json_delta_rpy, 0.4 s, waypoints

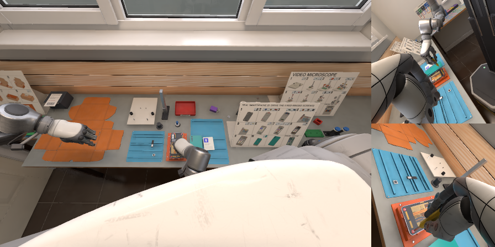R 348 -66 112, 7 -3 -100, 94 34 6, 4, tips 17 38 134, 26 59 135, 8 58 135, -11 38 70. L 451 301 273, -6 -17 -98, 31 94 -17, 0, tips 23 -48 87, 19 -52 135, 6 -47 80, -11 -44 71. Base. Head -18 60. Camera 116 -17 828, 47 -16 -87, -31 -95 0

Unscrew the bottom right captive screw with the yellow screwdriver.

{"right": {"position": {"x": 0.2, "y": -0.5, "z": -1.7}, "rotation": {"roll": 0.0, "pitch": 0.2, "yaw": 41.1}, "grip": 0.00, "thumb": {"thumb_x": 3.0, "thumb_y": 17.1, "thumb_z": -5.9}, "index": {"index_x": -2.4, "index_y": -9.0, "index_z": -3.6}, "middle": {"middle_x": -1.3, "middle_y": -10.1, "middle_z": -5.0}, "ring": {"ring_x": 0.0, "ring_y": 0.0, "ring_z": 0.1}}, "left": {"position": {"x": 0.8, "y": -1.1, "z": 0.1}, "rotation": {"roll": 0.1, "pitch": 0.0, "yaw": 0.0}, "thumb": {"thumb_x": 0.5, "thumb_y": 0.0, "thumb_z": 0.0}, "index": {"index_x": -0.5, "index_y": -0.2, "index_z": 0.1}, "middle": {"middle_x": 0.0, "middle_y": 0.0, "middle_z": -0.1}, "ring": {"ring_x": 0.0, "ring_y": 0.0, "ring_z": -0.1}}, "head": {"pan": 0.1, "tilt": 0.0}}
